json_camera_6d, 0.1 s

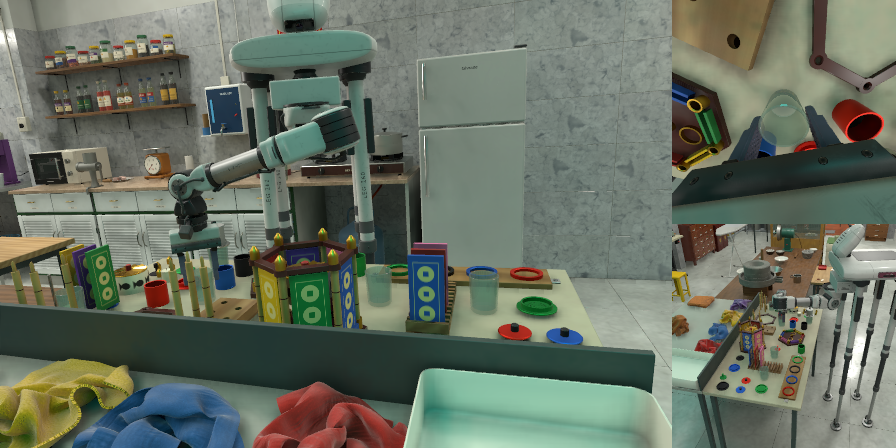R -323 127 1086, 8 97 23, -94 15 -32, 58. Base. Camera 416, -8 -97 -24
{"arm": {"position": [-0.323, 0.127, 1.086], "rotation": [0.345, 0.195, -0.918, -0.936, 0.150, -0.319], "gripper": 0.058}, "base": [0.000, 0.000, 0.000]}

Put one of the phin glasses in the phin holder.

{"arm": {"position": [-0.322, 0.116, 1.083], "rotation": [0.344, 0.197, -0.918, -0.936, 0.149, -0.319], "gripper": 0.053}, "base": [0.000, 0.000, 0.000]}
